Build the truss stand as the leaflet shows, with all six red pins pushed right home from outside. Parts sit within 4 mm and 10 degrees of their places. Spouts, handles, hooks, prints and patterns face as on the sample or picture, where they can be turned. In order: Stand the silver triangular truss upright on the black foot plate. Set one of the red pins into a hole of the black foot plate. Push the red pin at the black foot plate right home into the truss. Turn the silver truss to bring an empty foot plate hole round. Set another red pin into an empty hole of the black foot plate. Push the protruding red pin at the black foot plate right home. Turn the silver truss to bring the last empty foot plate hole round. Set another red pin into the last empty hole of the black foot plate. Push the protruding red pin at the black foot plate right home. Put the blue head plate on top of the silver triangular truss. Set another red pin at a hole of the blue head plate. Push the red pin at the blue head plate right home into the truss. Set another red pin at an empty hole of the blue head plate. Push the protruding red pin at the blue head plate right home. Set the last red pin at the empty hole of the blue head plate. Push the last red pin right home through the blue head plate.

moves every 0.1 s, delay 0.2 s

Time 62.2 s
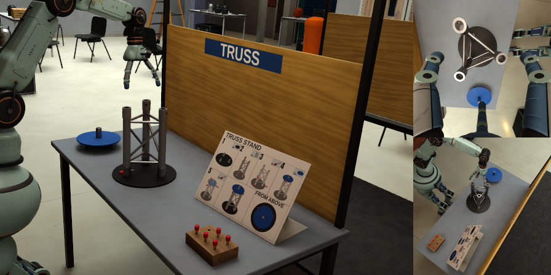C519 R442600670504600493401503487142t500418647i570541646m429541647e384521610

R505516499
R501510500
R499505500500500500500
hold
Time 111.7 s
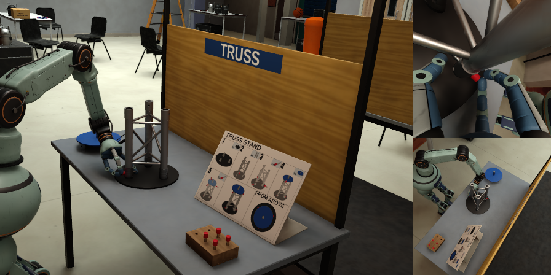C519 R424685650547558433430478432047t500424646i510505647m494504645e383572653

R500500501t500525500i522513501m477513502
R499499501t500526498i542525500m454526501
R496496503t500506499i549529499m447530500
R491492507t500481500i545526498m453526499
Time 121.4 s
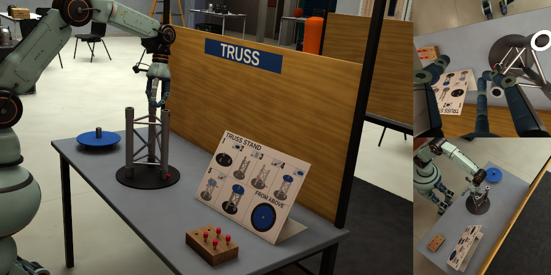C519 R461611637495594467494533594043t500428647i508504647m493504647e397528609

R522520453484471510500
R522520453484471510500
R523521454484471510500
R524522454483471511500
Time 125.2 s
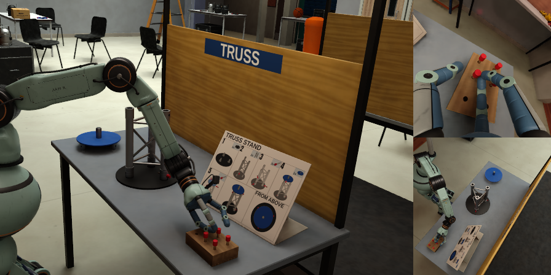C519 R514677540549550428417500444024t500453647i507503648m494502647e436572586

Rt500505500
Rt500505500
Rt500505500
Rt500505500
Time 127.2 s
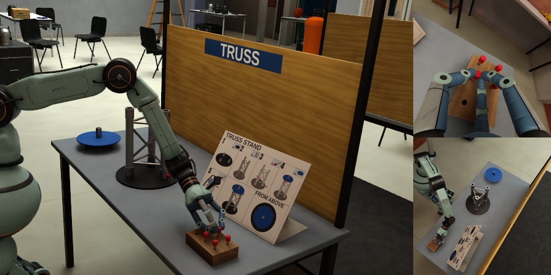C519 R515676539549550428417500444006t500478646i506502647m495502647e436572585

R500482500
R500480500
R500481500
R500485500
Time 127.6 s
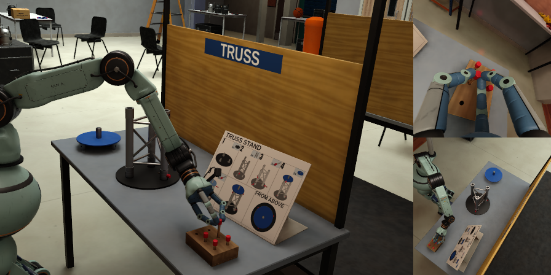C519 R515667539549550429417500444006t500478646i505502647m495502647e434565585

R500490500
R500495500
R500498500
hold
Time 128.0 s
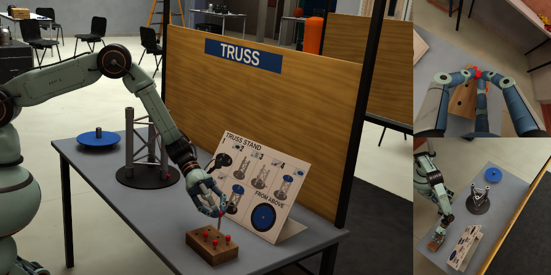C519 R515663539549550429417500444006t500478646i505502647m495502647e433561585

hold
R495501505502500499500
R488502511504501498500
R478503519506503497500
R470505527509504496500
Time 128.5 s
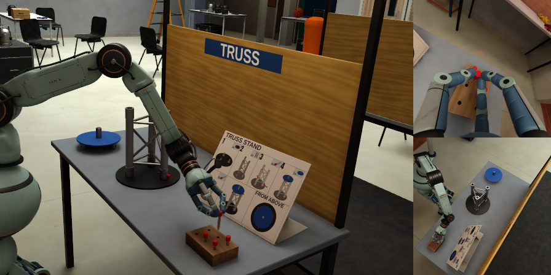C519 R514663540549550429417501444006t500478646i505502647m495502647e432560585

R462506534511505494500
R456507538513507493500
R453508539515508492500
R451509539516509491500
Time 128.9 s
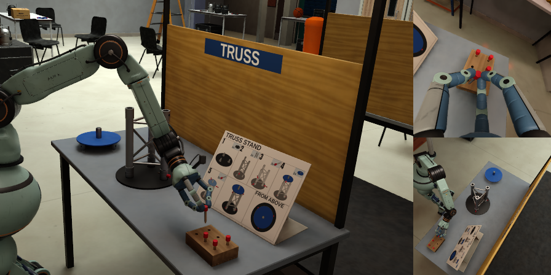C519 R499665553549556434415516450006t500478646i505502647m495502647e426552594

R450509539516509491500
R451508538516510491500
R450509537517510491500
R449509537518510491500
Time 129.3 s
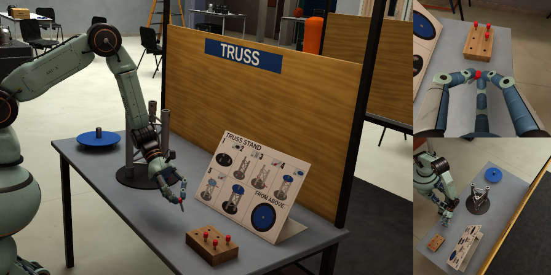C519 R478669571550564441413538468006t500478646i505502647m495502647e418546604

R450509536518510491500
R449509536518511492500
R449509536518511492500
R449509536519511492500
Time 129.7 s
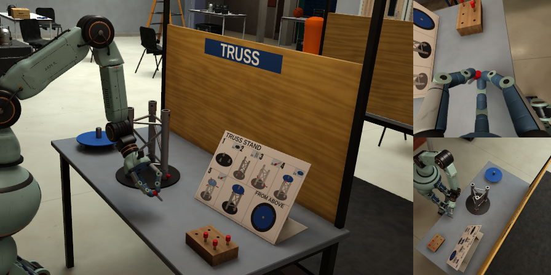C519 R456673587552570451417556493006t500478646i505502647m495502647e409542615

R448509536520511493500
R449509536520512494500
R449509536520512494500
R449509537521512494500
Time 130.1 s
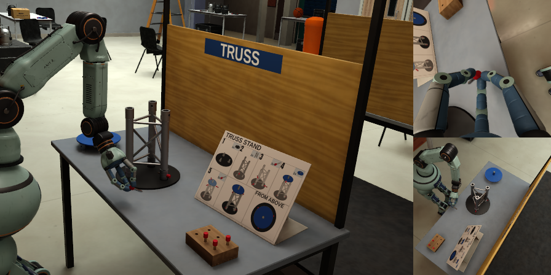C519 R437676601554575461425564519006t500478646i505502647m495502647e400542624

R451509538522512495500
R453510540522513496500
R460510543522513497500
R469509545522513499500
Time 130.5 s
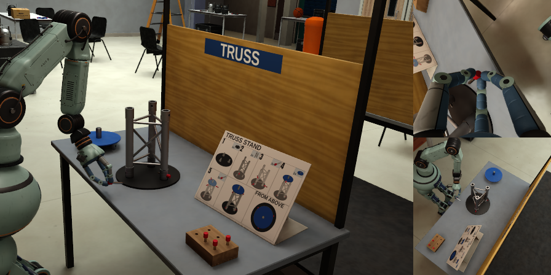C519 R415679618556579475438560551006t500478646i505502647m495502647e385543636

R484508543519511500500
R497506538515508501500
R508504529510505501500
R514502520505503501500
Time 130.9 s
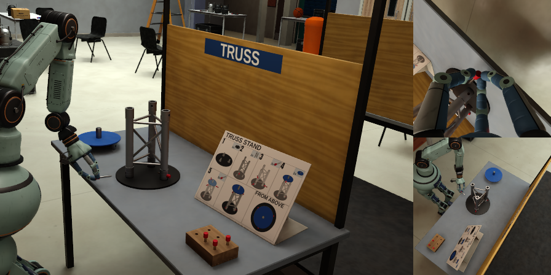C519 R402683637556582488453543577006t500478646i505502647m495502647e373545643

R512501511502501501500
R508500506
R504500502
hold
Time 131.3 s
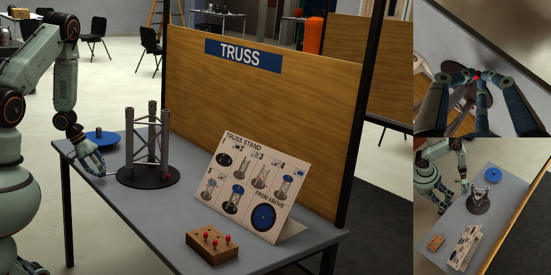C519 R407685646554584493457534584006t500478646i505502647m495502647e376545642

hold
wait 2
R502501501
R505502502500499499500
R508503504499498499500
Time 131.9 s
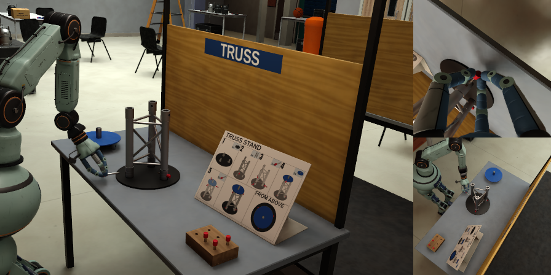C519 R408685647554584494457534583006t500478646i505502647m495502647e376546642

R510503505498498499500
R510503505
R509502505500499500500
R509501504500499500500
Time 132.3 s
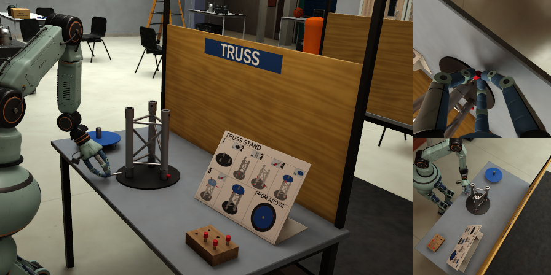C519 R411686648555583493455536582006t500478646i505502647m495502647e378547643

R508500503
R507500504
R506500504
R506500504
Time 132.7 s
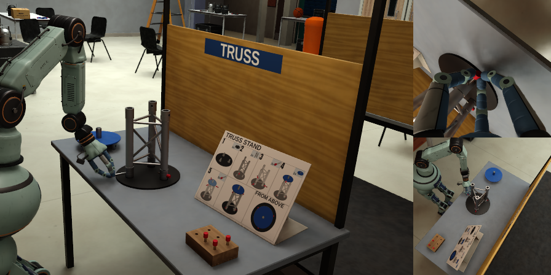C519 R415686650555583494455536581006t500478646i505502647m495502647e380548642

R506500504
hold
hold
R501500501
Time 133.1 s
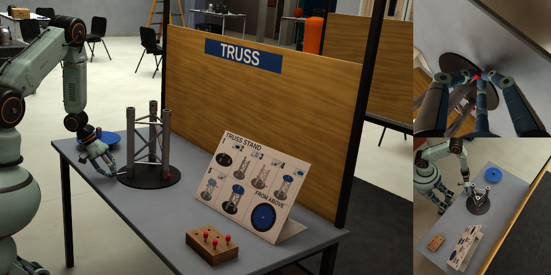C519 R417686651555583493455536582006t500478646i506502647m495501646e381548642

R500500500
hold
R500500500
hold
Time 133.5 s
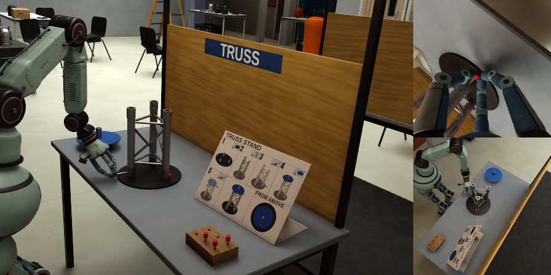C519 R416686651555583494455536582006t500478646i506502647m495501646e381548642

hold
Rt500491500i503503500m497503500
Rt500486503
Rt500486503m497503500
Rt500486502
Rt500486501m499501500
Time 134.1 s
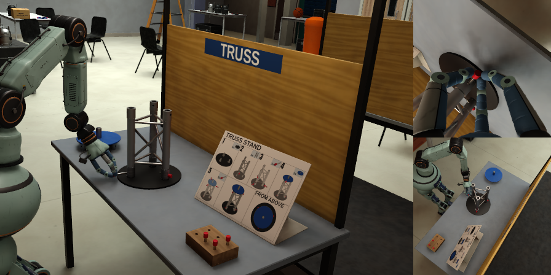C519 R417686651555583494455536581016t500468647i508504647m493503646e381548642

Rt500486501
Rt500486500
Rt500486499
Rt500486498
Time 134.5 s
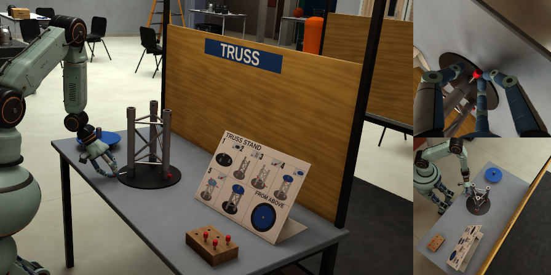C519 R417686651555583494455536581028t500454649i509505647m492504646e381548642

Rt500486498
Rt500486497
Rt500486496
Rt500486496
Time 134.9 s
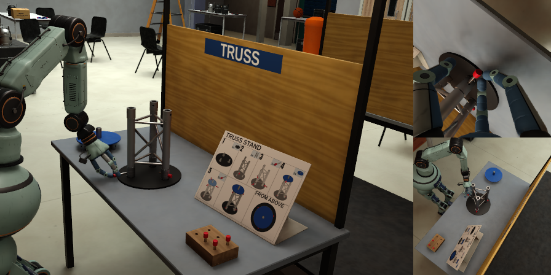C519 R416686651555583494455536581041t500434647i509505647m492505646e381548642

R498500500t500486495
R495500500t500488495
R489497499t500490496
R483494497499499500500
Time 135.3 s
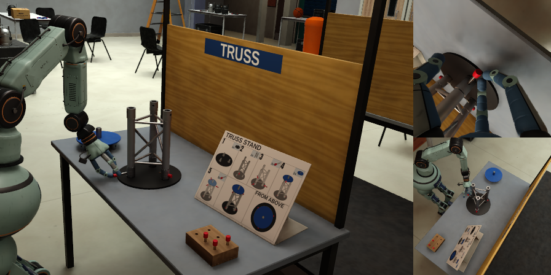C519 R416686651555583494455536581051t500419643i509505647m492505646e381548642

R477490497497497501500t500496499
R474488498493495502500t500496499
R474488501488492503500t500496499
R478490504485489504500t500496498
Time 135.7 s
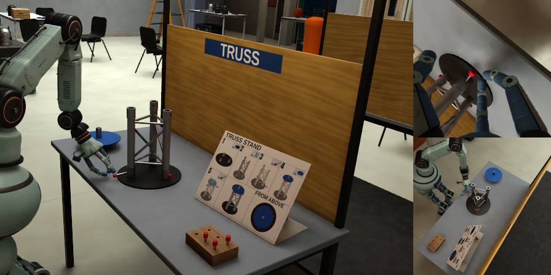C519 R408683650555583493452538579058t500409639i509505647m492505646e374544642

R484493506482486505500t500495498
R490496508479484507500
R494498511477483508500t500496498
R497499512477483509500t500496498
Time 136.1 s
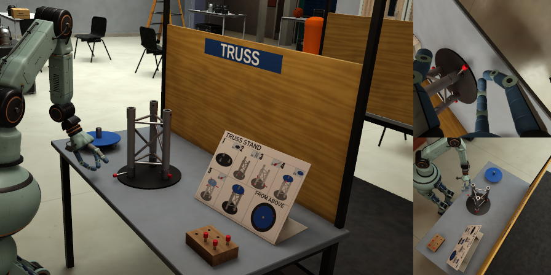C519 R400679651552584484439550562061t500404637i509505647m492505646e369542642

R500500511477483510500t500496498
R502499512475483512500t500496498
R504499512474483513500t500496498
R507499511474483514500t500496497
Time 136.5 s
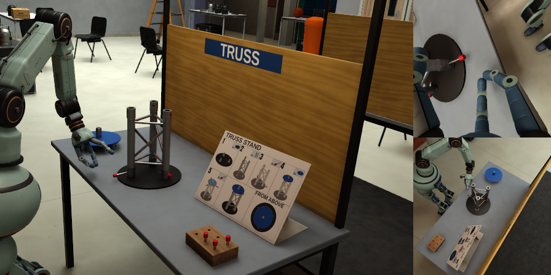C519 R398679656547583469420555525065t500398635i509505647m492505646e368545645

R510499510474484516500t500495497
R512499509474485517500t500495496
R515499507474486518500t500496497
R517499506475487519500t500494494
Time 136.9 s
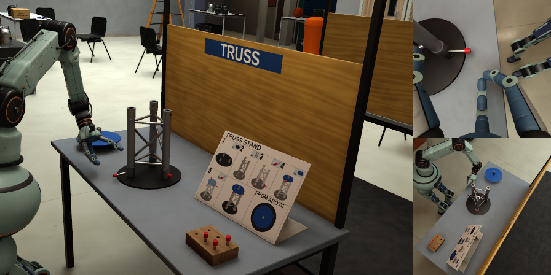C519 R401678660538575446408534482069t500392631i509505647m492505646e372558651

R517498504478488517500t500496496
R515499502481490515500t500496496
R511499500486494511500t500499499
R509500499491496507500
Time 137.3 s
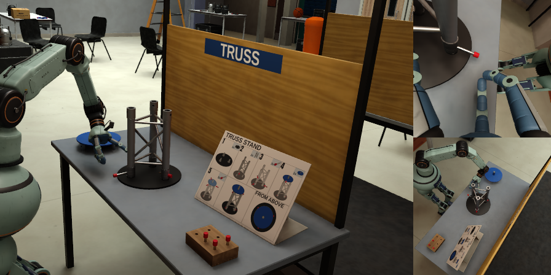C519 R408677662531563429408501460073t500386626i509505647m492505646e376568654

R505500500496498503500t500499499
R501500500t500499499
hold
hold
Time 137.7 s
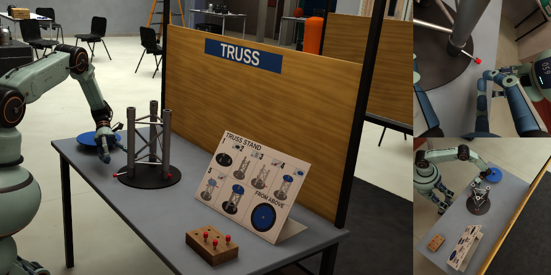C519 R411676662529556422412484456074t500385624i509505647m492505646e378575656

Rt500499499
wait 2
R502503496500499500500t500501501
R504506492
R506510487500498499500
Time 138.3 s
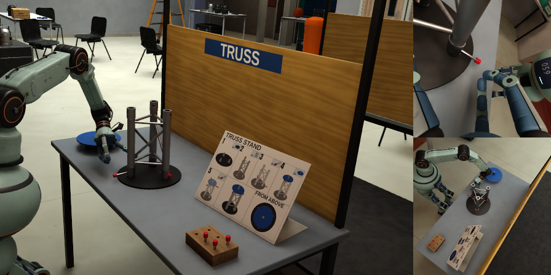C519 R411676662529556422412484456075t500383623i509505647m492505646e378575656

R507513483
R508513483500498499500
R508511486
R506509488
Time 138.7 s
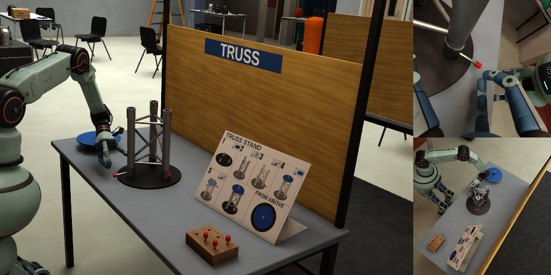C519 R413680656531556423413485454074t500384624i509505647m492505646e380575655

R505508489
R504506492
R503504495
R501502497
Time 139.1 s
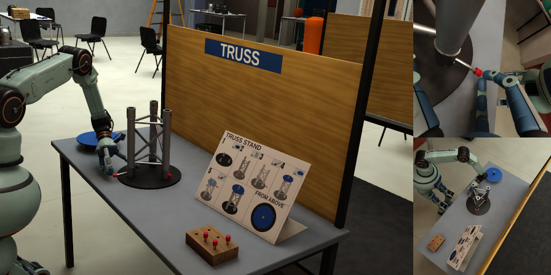C519 R416685651532556423413485453074t500385624i509505647m492505646e382576654

hold
hold
hold
hold
